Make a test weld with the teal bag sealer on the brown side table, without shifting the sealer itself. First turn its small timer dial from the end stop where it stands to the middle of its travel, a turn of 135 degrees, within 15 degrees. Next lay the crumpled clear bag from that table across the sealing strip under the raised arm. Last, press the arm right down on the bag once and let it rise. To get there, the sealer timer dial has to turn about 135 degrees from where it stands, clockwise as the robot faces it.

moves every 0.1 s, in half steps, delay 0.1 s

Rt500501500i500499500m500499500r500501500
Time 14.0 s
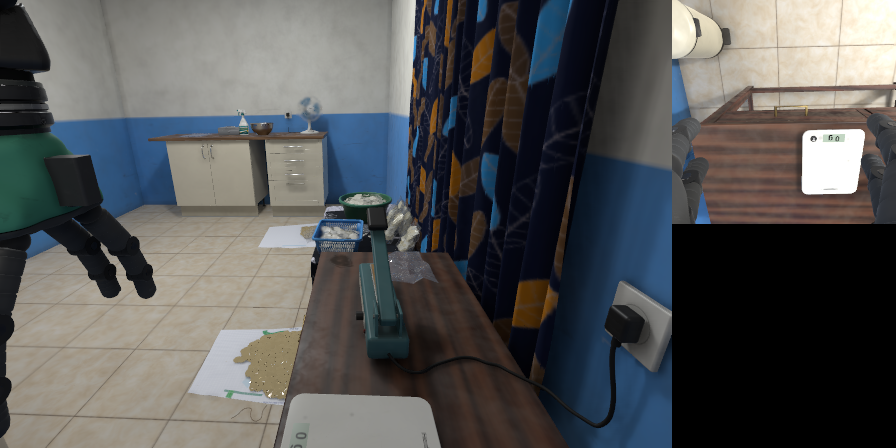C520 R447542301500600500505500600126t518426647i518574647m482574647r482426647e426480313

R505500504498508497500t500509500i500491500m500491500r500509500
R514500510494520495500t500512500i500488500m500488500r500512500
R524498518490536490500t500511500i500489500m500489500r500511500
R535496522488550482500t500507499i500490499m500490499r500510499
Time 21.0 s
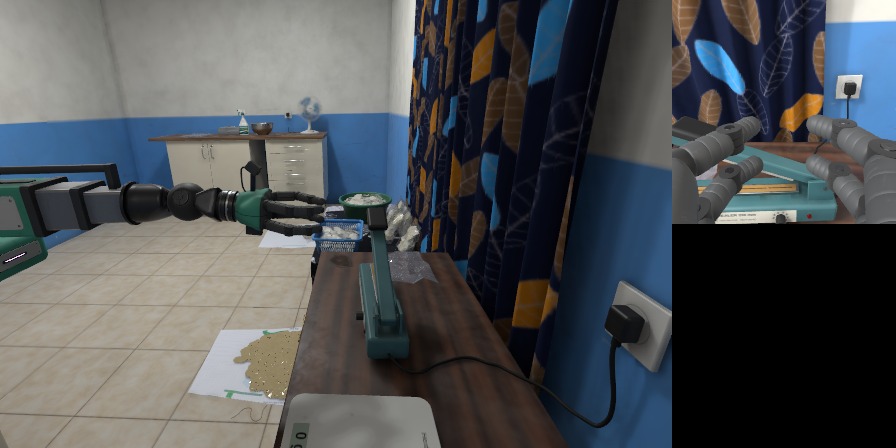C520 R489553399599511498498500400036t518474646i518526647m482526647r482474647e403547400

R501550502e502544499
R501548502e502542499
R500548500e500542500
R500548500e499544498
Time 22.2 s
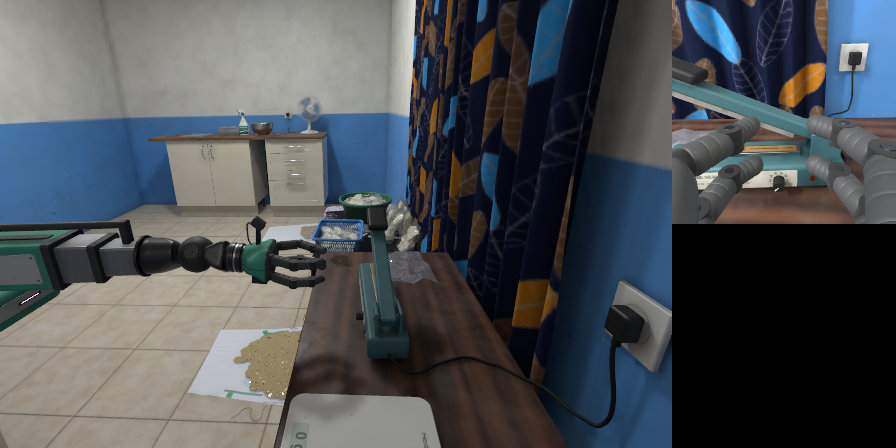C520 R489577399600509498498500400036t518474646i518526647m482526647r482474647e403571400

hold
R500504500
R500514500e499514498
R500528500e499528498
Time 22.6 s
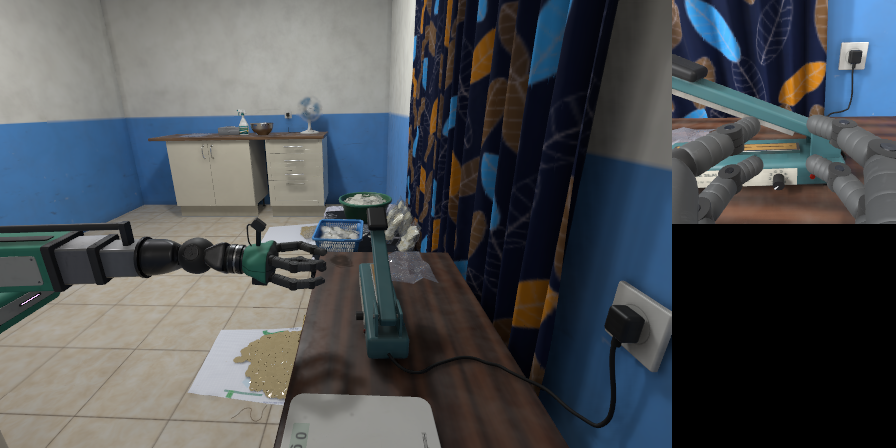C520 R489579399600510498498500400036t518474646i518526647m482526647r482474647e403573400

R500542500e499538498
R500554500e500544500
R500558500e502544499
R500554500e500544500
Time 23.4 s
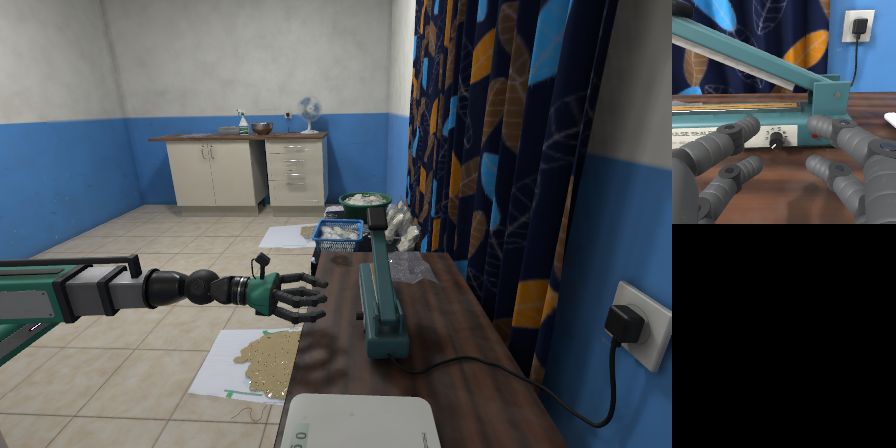C520 R489598399599511498498500400036t518474646i518526647m482526647r482474647e403590400

R500538500e499542498
R500524500e499532498
hold
hold
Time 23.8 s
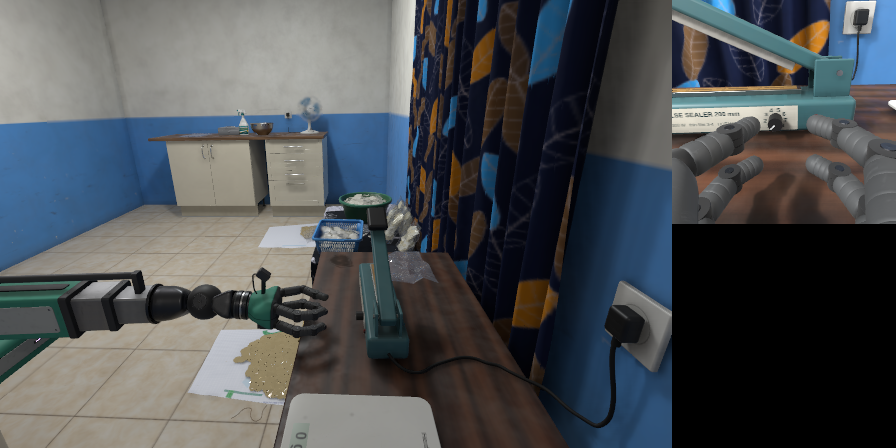C520 R489604399600509498498500400036t518474646i518526647m482526647r482474647e403599400

R513500505491498501500
R528502510481496501500
R540502512474496501500
R545500513471496500500
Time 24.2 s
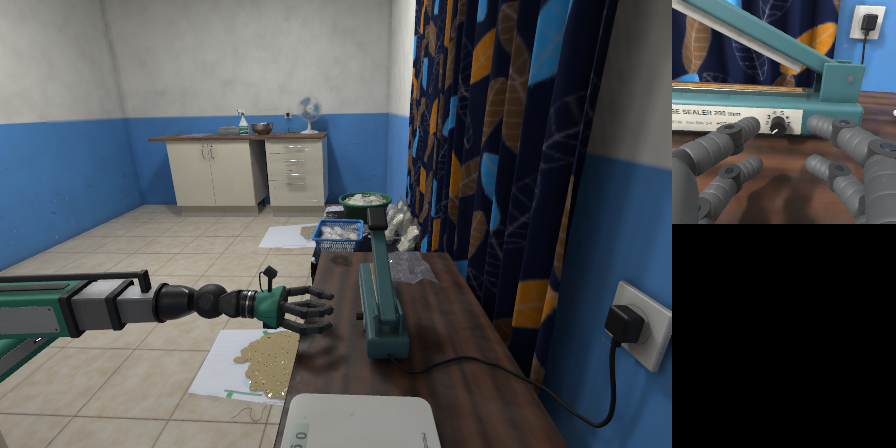C520 R494604401600510499500487401036t518474646i518526647m482526647r482474647e408598401

R548502513470496501500
R547502512470496501500t500503500i500496500m500496500r500504500
R540500509476496500500t500505499i500492498m500492498r500508498
R531500506483496500500t500502500i500497500m500497500r500503500
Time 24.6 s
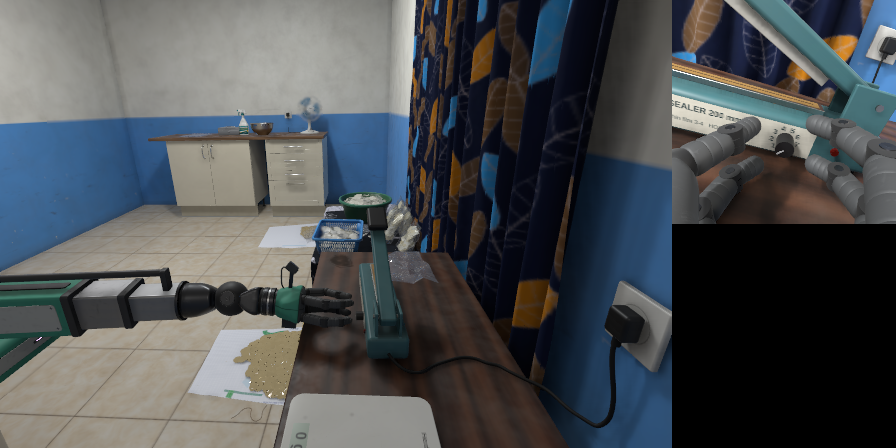C520 R505605403599510500503466406030t518477646i518523646m482522646r482477646e418598402

R521500503487498499500t500506499i500491498m500491498r500509498
R516500502490500500500t500513496i500483494m500483494r500517494
R508500502t500499501i500502501m500502501r500498501
Rm500507502r500492502
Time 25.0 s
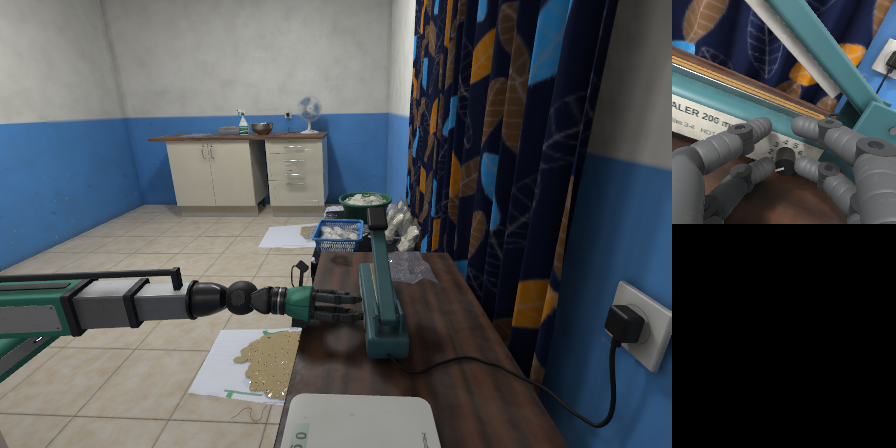C520 R508605404599510499504460409010t518485644i518511643m482516645r482484644e422598403

Rm500508503r500491503
Ri500505501m500504501r500496501
Rt500501500i500501500m500500501r500500501
R499500498t500501500m500499500r500502500
Rt500504500i500496500m500495500r500505500
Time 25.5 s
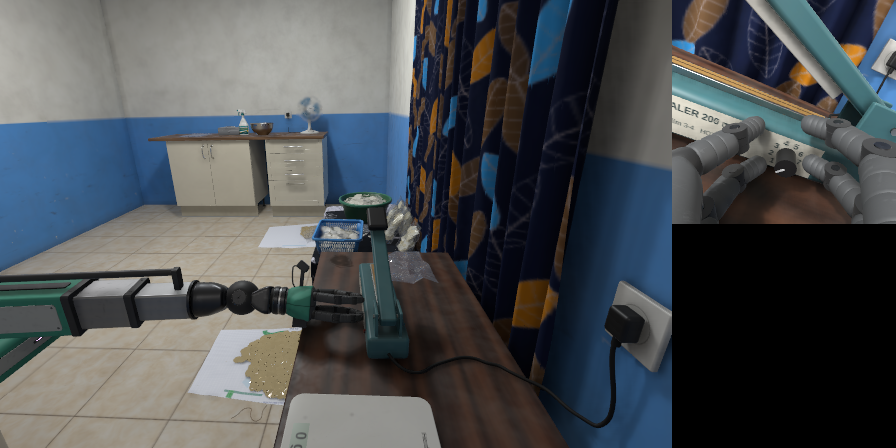C520 R508605404599510499504460409027t518479647i518522647m482523647r482477647e422598403

R501502497t500505500i500495500m500493499r500506499
Rt500505500i500495500m500493499r500506499
R500500500t500504500i500495500r500505500
Rt500505498i500492497m500492497r500508497
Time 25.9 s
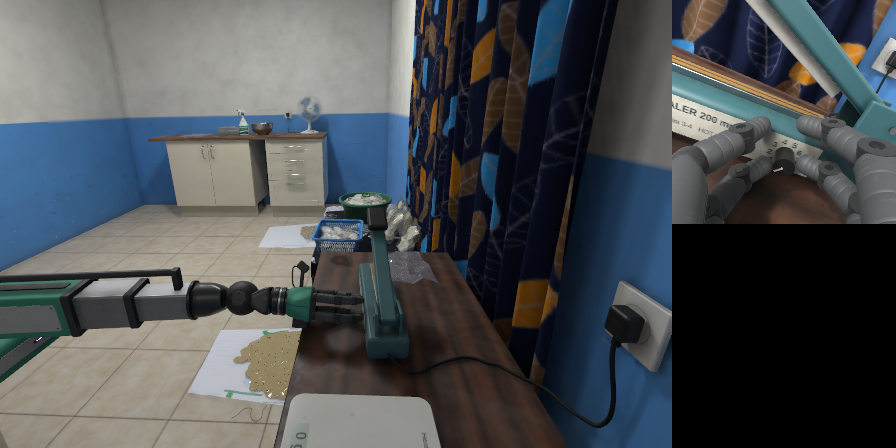C520 R508605404599510499504460409016t518484647i518517647m482516647r482483647e422598403

Rt500510495i500485493m500484493r500516493
R500500500503500501500t500512494i500484492m500480491r500520491
R499500498514500500500t500507497i500490496m500483493r500517493
R498498494529502500500t500501500i500499500m500487495r500513495
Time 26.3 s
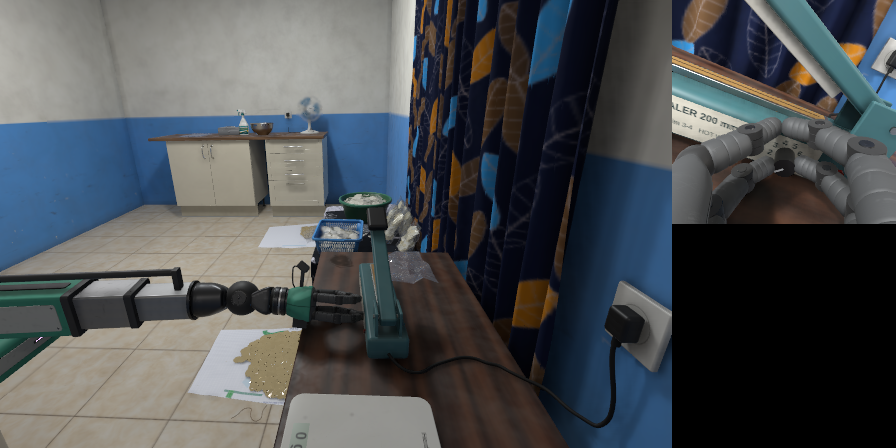C520 R508605404599510500504462408000t518493643i518505641m482515646r482485646e422598402

R498498494540504499500t500494503i500508504m500496499r500503499
R498498494546506500500
R499500491549506501500t500497501i500504502m500494498r500506498
R499500491549504501500t500504498i500495498m500488496r500511496
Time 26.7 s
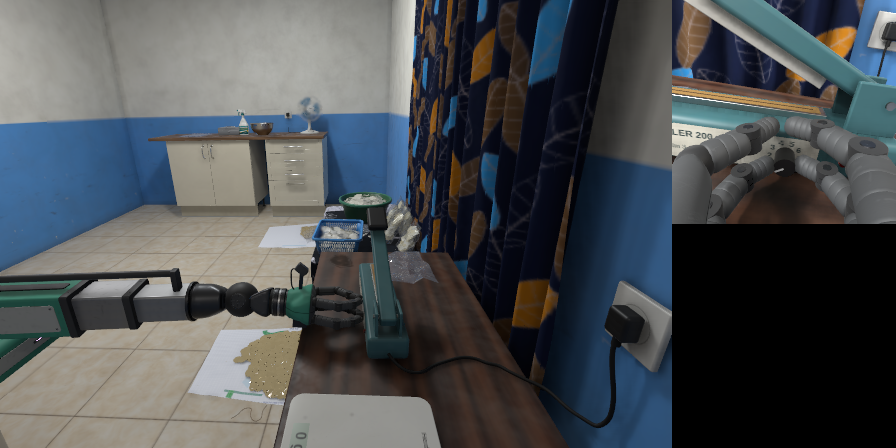C520 R508604402600510500501492400007t518488645i518511645m482516646r482484646e422598401

R500500493549504501500t500505498i500493497m500487495r500512495
R500502493549506501500t500504498i500494497r500513495
R498502494543506502500
R499502496534504501500t500501500i500499500m500489496r500511496
